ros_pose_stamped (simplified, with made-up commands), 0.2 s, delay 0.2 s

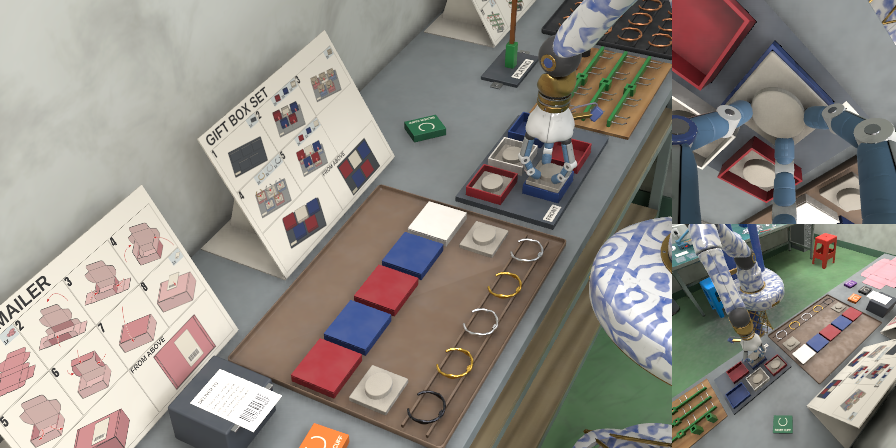R 417 -244 55, 3 1 -100, -23 97 1, 37, tips 0 -38 146, 24 14 146, -12 7 146. Base. Camera -44 1222 1172, 42 -65 -63, -86 -50 -6
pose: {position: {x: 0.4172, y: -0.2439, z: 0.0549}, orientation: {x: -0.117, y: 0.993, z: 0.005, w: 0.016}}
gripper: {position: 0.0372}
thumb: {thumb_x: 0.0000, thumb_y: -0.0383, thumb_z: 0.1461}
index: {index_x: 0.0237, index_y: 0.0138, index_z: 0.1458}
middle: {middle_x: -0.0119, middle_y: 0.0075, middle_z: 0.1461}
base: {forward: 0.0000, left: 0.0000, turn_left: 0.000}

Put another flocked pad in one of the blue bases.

pose: {position: {x: 0.4191, y: -0.2422, z: 0.0451}, orientation: {x: -0.117, y: 0.993, z: -0.014, w: -0.008}}
gripper: {position: 0.0224}
thumb: {thumb_x: 0.0000, thumb_y: -0.0313, thumb_z: 0.1445}
index: {index_x: 0.0156, index_y: 0.0093, index_z: 0.1425}
middle: {middle_x: -0.0044, middle_y: 0.0032, middle_z: 0.1425}
base: {forward: 0.0000, left: -0.0002, turn_left: 0.000}
